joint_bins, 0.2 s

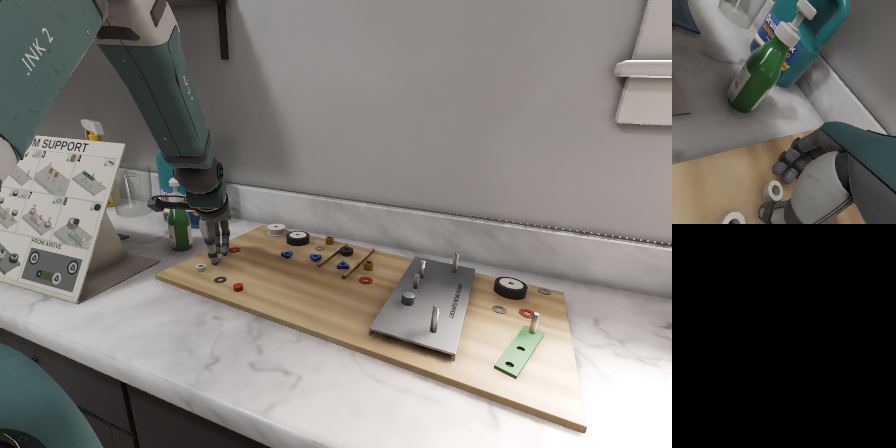R joints -39 41 100 2 0, 532 399 27, 0 0 -100, 78 63 0, 31, tips 15 24 125, 23 70 126, 7 70 125. Torso joints 689. Base. Camera 103 -232 362, 76 55 -34, 60 -80 3

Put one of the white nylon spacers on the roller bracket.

128 128 128 128 128 55 128 133 128 128 124 128 128 125 128 128 128 128 128
